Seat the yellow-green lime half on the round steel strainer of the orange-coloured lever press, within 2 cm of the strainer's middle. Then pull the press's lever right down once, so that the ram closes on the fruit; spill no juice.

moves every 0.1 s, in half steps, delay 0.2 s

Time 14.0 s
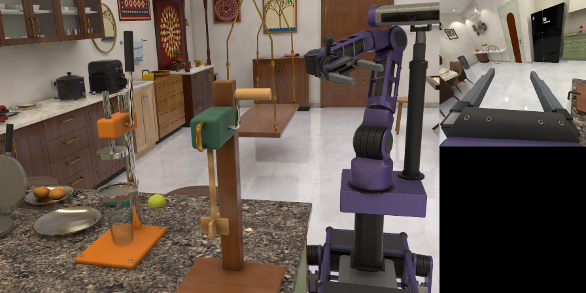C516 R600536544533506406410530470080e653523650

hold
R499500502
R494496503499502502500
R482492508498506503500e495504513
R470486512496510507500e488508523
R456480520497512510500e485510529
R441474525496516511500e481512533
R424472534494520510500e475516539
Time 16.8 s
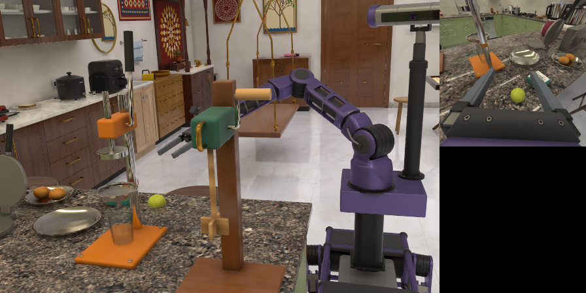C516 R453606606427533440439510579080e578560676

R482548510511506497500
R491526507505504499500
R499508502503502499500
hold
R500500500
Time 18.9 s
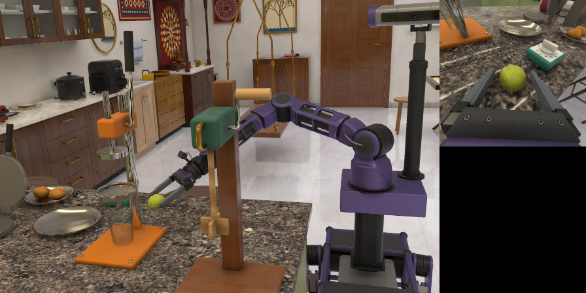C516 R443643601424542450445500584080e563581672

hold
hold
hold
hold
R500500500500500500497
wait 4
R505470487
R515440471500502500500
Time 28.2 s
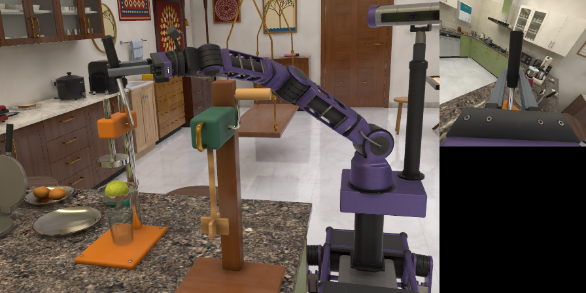C516 R435526521405503470470471591024e558549598

R486532445534488518500
R486536450535488519500
R488540453537490520500
R489544456538490522500
R490546462540490523500
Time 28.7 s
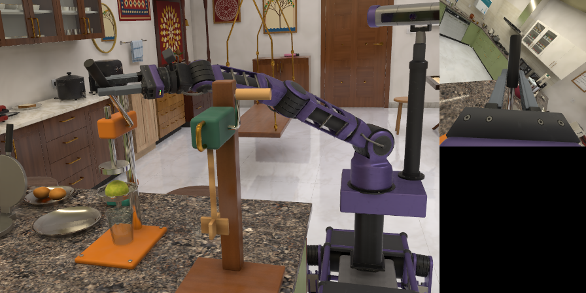C516 R431534507408501461468439573023e555559586

R490548466541490524500
R493548473541490524500
R494546478541492524500
R495544481540494523500
R496540486536494521500
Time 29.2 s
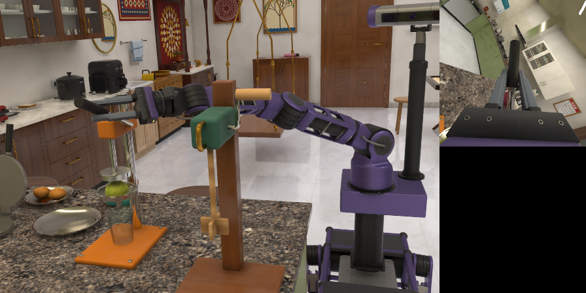C516 R429546498411498454479413544023e552566582

R499536490529494517500
R501532491522494513500
R501528494512496507504
R500526496
R500528496
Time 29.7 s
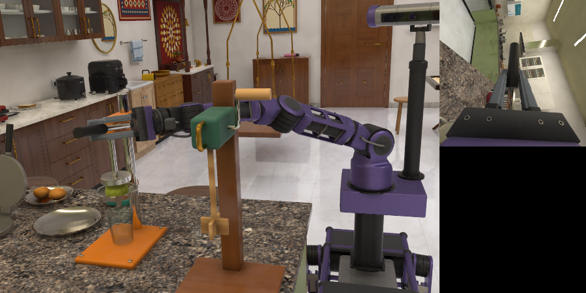C516 R428556495414497449493402518023e550569584

R500532496501500498500
hold
hold
hold
hold
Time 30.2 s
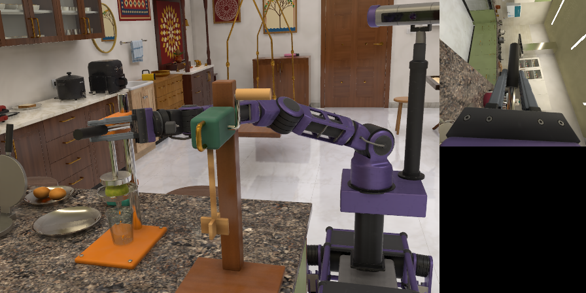C516 R428556495414496449495401516024e550570584

hold
hold
hold
hold
hold
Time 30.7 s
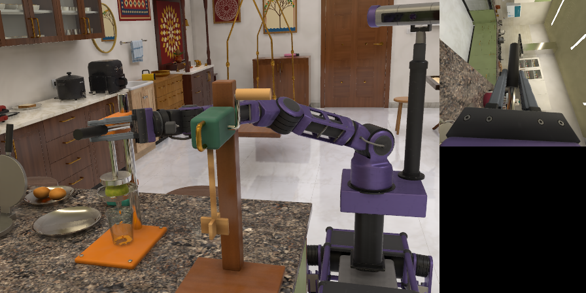C516 R428556495414496449495401516023e550570584

hold
hold
hold
R499512497497500494500
R500490500490502489500
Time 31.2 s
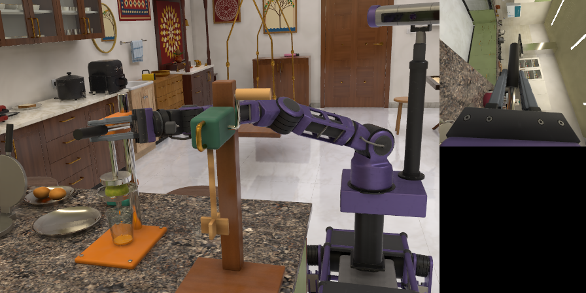C516 R428556495414496449495401516023e550570584

R501470505474504480500
R505450512460506474500
R508446518455506471500
R509444524451508469500
R513442533451508469500
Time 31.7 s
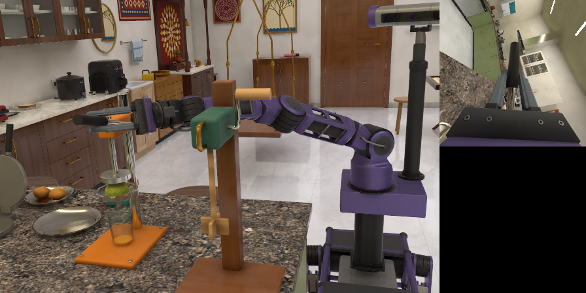C516 R428550497413496452485408535023e551568582

R516442540453508470500
R516444547455510474500
R519450551458510477500
R520456556458510480500
R521462559458510480500
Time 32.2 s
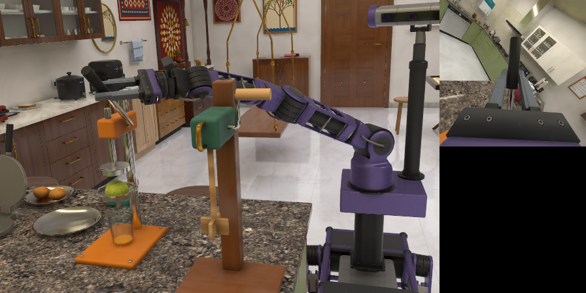C516 R431534507408499461469440573023e554560586

R521472559462510482500
R523478560464510483500
R522486557464510486500
R521492554464510486500
R519498546468510488500
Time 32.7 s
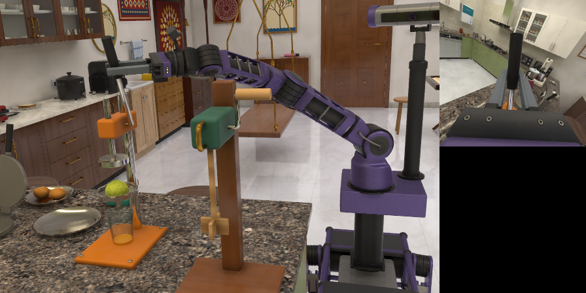C516 R436524524405502470470477593024e556551601

R518502541473508491516
R515504530477506491500e511484528
R512504523483506493500
R504504514491504495500
hold
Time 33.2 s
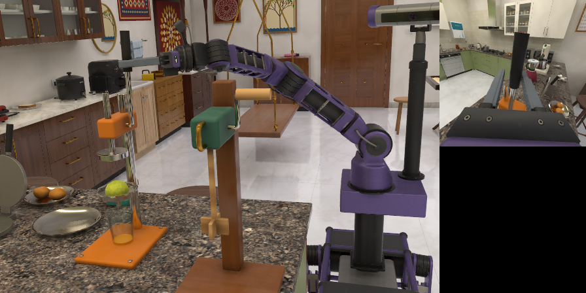C516 R440523536403503477477507597040e559546614

hold
hold
R500500500
hold
hold
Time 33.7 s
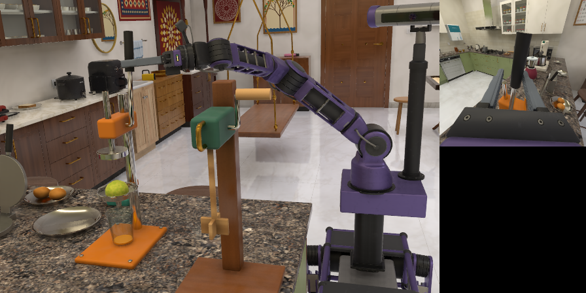C516 R440523538403505478479511597040e559545615

R520500505500500500521
R543498509500500500534
R565496515
R575500519500500500519
R581498520
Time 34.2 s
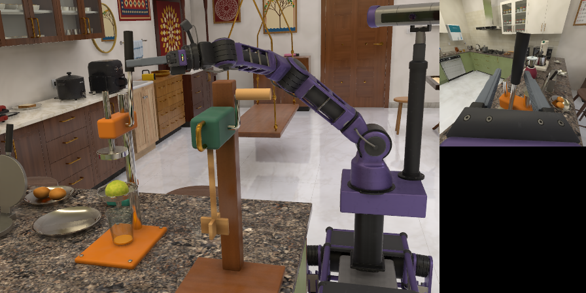C516 R445523539403504478479511597058e562542619

R580498517
R569500513e552464531
R549500511
R526500506
hold
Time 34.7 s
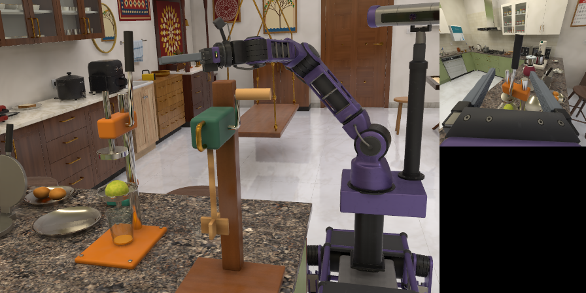C516 R466522544403504478478511597077e575532632

hold
hold
hold
hold
hold
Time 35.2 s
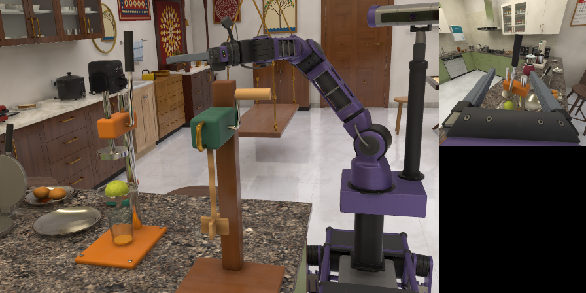C516 R470522545403504478478512597077e578530633

hold
hold
hold
hold
hold
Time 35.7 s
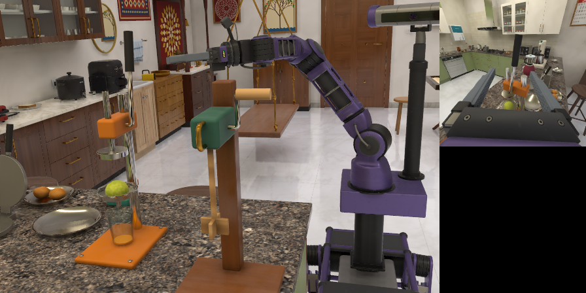C516 R470522545403504478478512597077e578530633

hold
hold
hold
hold
hold
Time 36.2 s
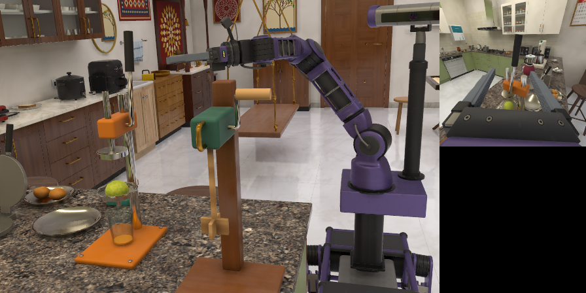C516 R470522545403504478479512597077e578530633

hold
hold
hold
hold
hold
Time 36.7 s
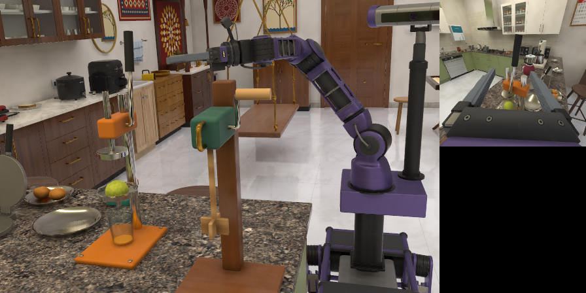C516 R470522545403504478478512597077e578530633

done
